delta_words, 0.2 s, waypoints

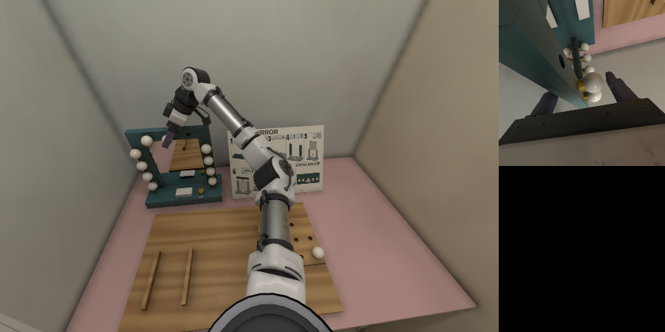R -284 357 551, -57 82 -7, 12 0 -99, 86. Base. Head 15 42. Camera 668, 0 67 74, 100 0 0

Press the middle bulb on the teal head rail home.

R left 1 down 2 tipaway 1 ccw 1 close 30 B500500500
